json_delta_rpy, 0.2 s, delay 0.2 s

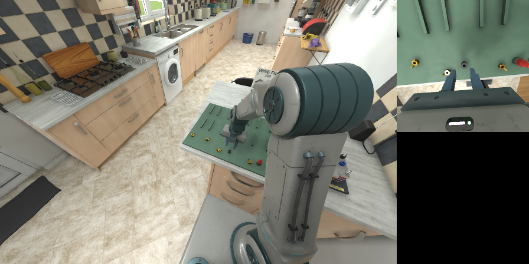R 438 195 79, 0 0 -100, -3 -100 0, 33. Base. Camera -6 183 670, 59 27 -76, 42 -91 0

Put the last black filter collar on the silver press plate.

{"arm": {"position": {"x": 0.0, "y": -1.7, "z": -19.2}}}
